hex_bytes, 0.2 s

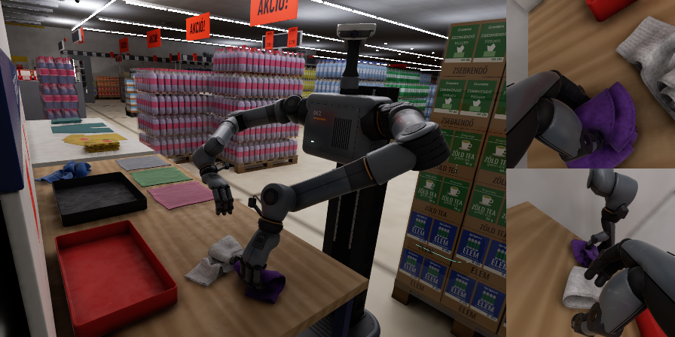R -84 435 933, 16 94 -30, 44 -34 -83, 50, tips 17 13 123, 27 80 125, 6 80 125, -16 80 121. L 33 505 676, 17 96 21, 59 -27 76, 20, tips 17 -31 123, 25 -67 125, 6 -67 125, -14 -65 121. Base. Camera 537, 1 29 96, 100 -4 0

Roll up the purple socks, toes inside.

8008008008008008007968008008008008008008008008008008008008077DB7ED8217F47FDAD280283A7FF80E7D47F78007D58027FB7E6800800800800
